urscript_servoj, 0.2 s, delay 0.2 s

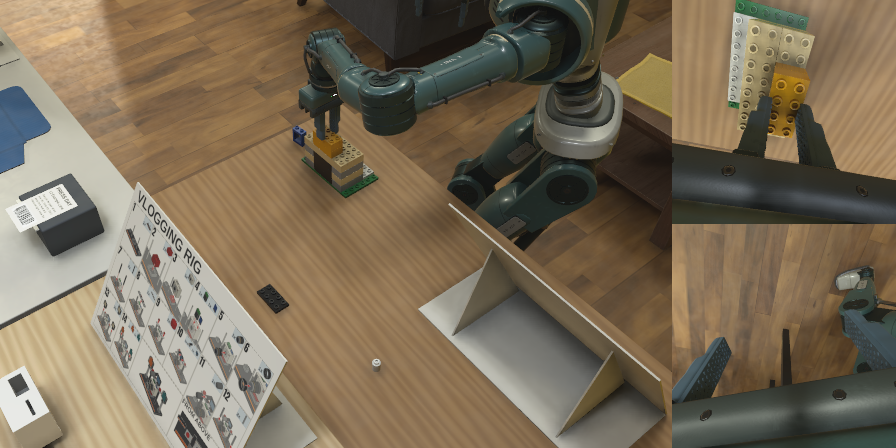R joints 55 84 -82 125 71 -70 -37, 308 -357 82, 0 -1 -100, -99 16 0, 110. L joints 88 53 -104 108 84 -76 23, 432 234 133, 0 0 -100, 55 83 0, 25. Torso joints 391. Base. Camera 50 1377 1144, 21 -65 -73, -95 -30 0
servoj([0.9564, 1.4698, -1.4326, 2.1767, 1.2347, -1.2279, -0.6423]) # right
rq_move(0) # right
servoj([1.5422, 0.9176, -1.8090, 1.8851, 1.4692, -1.3318, 0.3939]) # left
rq_move(198) # left
set_torso([0.391])
set_base([0.000, 0.000, 0.0000])

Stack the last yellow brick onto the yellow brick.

servoj([0.9560, 1.4689, -1.4331, 2.1759, 1.2336, -1.2272, -0.6421]) # right
servoj([1.5410, 0.9171, -1.8074, 1.8837, 1.4695, -1.3326, 0.3930]) # left
rq_move(163) # left
